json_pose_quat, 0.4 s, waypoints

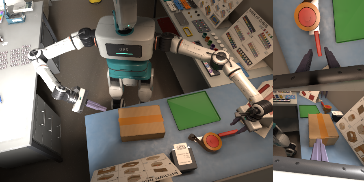R 424 -95 182, 1 82 -57, 100 -1 0, 0. L 445 676 120, 0 -1 -100, -95 -32 0, 45. Base. Camera 858 153 1086, -54 -7 -84, -10 99 -1
{"right": {"position": [0.424, -0.095, 0.182], "rotation": [0.326, -0.630, -0.623, -0.328], "gripper": 0.000}, "left": {"position": [0.445, 0.676, 0.120], "rotation": [0.003, 0.811, -0.584, 0.002], "gripper": 0.045}, "base": [0.000, 0.000, 0.000]}

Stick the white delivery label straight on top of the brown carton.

{"left": {"position": [0.445, 0.676, 0.119], "rotation": [0.003, 0.811, -0.584, 0.001]}, "base": [-0.005, 0.000, 0.056]}
